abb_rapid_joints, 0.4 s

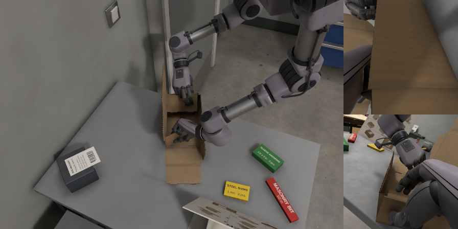R joints -19 3 90 60 -75 -81, 212 -110 60, -19 35 -92, 38 89 26, 42, tips 16 22 124, 23 76 125, 5 81 125, -12 43 61, -27 38 57. L joints -20 -11 81 64 -37 -149, 318 52 24, 68 -1 -73, -12 99 -12, 0, tips 11 -39 124, 21 -51 125, 5 -50 124, -12 -43 55, -28 -41 51. Torso joints 777. Base. Camera 424 706 1012, -9 -62 -78, -98 21 -5
T_ROB_R: MoveAbsJ [-19.0,2.9,90.3,60.2,-75.2,-81.0], vmax, fine, tool0;
T_ROB_R: g_MoveTo 41.9;
T_ROB_R: Set_thumb [15.7,21.7,123.8];
T_ROB_R: Set_index [23.1,75.9,125.3];
T_ROB_R: Set_middle [5.0,81.3,125.1];
T_ROB_R: Set_ring [-11.7,43.1,61.1];
T_ROB_R: Set_little [-27.2,37.9,56.9];
T_ROB_L: MoveAbsJ [-19.8,-10.9,81.0,64.3,-36.6,-149.0], vmax, fine, tool0;
T_ROB_L: g_MoveTo 0.0;
T_ROB_L: Set_thumb [10.7,-39.2,123.5];
T_ROB_L: Set_index [20.8,-51.4,125.3];
T_ROB_L: Set_middle [5.0,-50.4,124.2];
T_ROB_L: Set_ring [-11.8,-43.5,55.1];
T_ROB_L: Set_little [-27.8,-40.6,50.6];
Set_torso [776.7];
Set_base [0.0,0.0,0.0];

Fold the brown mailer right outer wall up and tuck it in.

T_ROB_R: MoveAbsJ [-26.8,0.8,97.2,57.7,-65.4,-78.3], vmax, fine, tool0;
T_ROB_R: g_MoveTo 47.0;
T_ROB_R: Set_thumb [14.7,15.7,123.8];
T_ROB_R: Set_index [23.1,77.9,125.3];
T_ROB_R: Set_middle [5.0,78.3,125.1];
T_ROB_R: Set_ring [-11.4,40.6,67.0];
T_ROB_R: Set_little [-27.1,37.9,59.9];
T_ROB_L: MoveAbsJ [-18.6,-10.5,78.7,65.1,-36.3,-149.5], vmax, fine, tool0;
T_ROB_L: g_MoveTo 0.4;
T_ROB_L: Set_thumb [20.6,-75.9,103.9];
T_ROB_L: Set_index [18.9,-33.0,116.3];
T_ROB_L: Set_middle [5.0,-34.6,114.3];
T_ROB_L: Set_ring [-11.6,-42.5,56.1];
T_ROB_L: Set_little [-27.6,-40.6,50.5];
Set_torso [775.8];
Set_base [0.0,0.1,0.0];
